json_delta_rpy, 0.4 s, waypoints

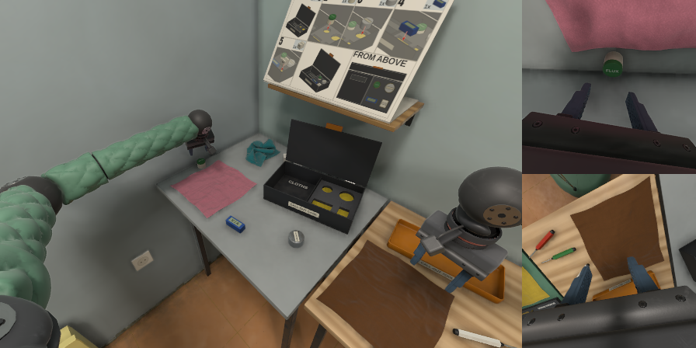R 500 -203 214, 0 0 -100, 58 82 0, 59. L 873 588 88, 33 38 -87, -76 65 0, 58. Base. Head 20 39. Camera 142 31 675, 72 27 -63, 35 -94 0

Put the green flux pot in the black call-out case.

{"right": {"position": {"x": 0.0, "y": 0.1, "z": 0.0}, "rotation": {"roll": 0.1, "pitch": 0.0, "yaw": 0.0}}, "left": {"position": {"x": -0.5, "y": -0.2, "z": -55.1}, "rotation": {"roll": 0.2, "pitch": 0.4, "yaw": 0.3}}, "head": {"pan": 0.0, "tilt": -0.2}}
